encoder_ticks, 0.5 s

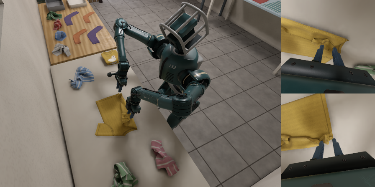R joints 122 32 -127 119 -89 59 -97, 428 -124 940, 25 0 -97, 0 -100 0, 29. L joints 121 31 -125 116 92 -60 81, 442 120 943, 25 0 -97, -1 100 0, 29. Torso joints 367. Base. Camera 651 683 1879, -29 -57 -77, -90 44 1
3437,2407,608,3405,1033,2722,941,29,3425,2398,620,3367,3096,1367,2964,29,367,0,0,2048

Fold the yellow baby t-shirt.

3439,2407,599,3430,1006,2711,975,29,3423,2408,618,3398,3063,1371,2997,29,368,0,0,2048
